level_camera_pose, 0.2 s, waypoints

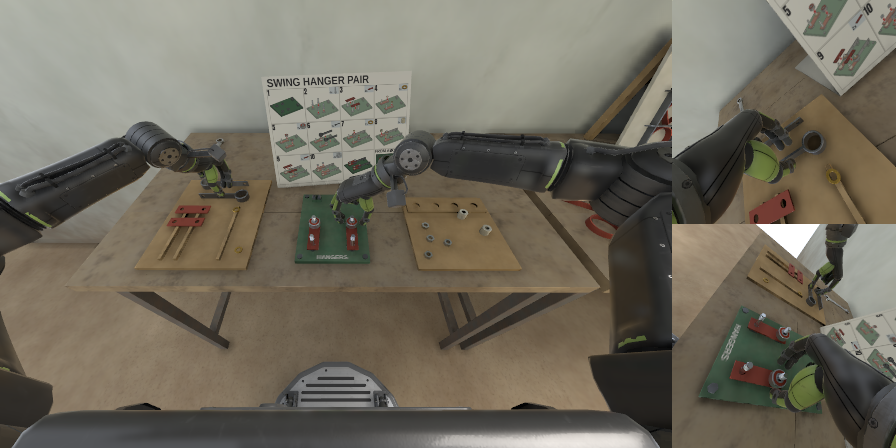R 41 424 371, 1 100 0, -96 1 26, 38, tips 15 20 125, 24 73 126, 7 74 126, -10 41 62, -21 39 57. L -319 422 487, 0 100 0, -4 0 -100, 20, tips 15 -29 124, 23 -64 125, 6 -64 125, -10 -40 66, -22 -39 60. Base. Head 0 50. Camera 463, 0 77 64, 100 0 0
R510606343501600500404501526038t500500500i500500500m500500500r500500500l500500500 L420605372500600500496500400020t500500500i500500500m500500500r500500500l500500500 B500500500 E500500

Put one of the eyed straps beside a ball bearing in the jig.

R512599343501600500404501529031t501506499i500496499m500497499r500499503l500501501 Ll500500499
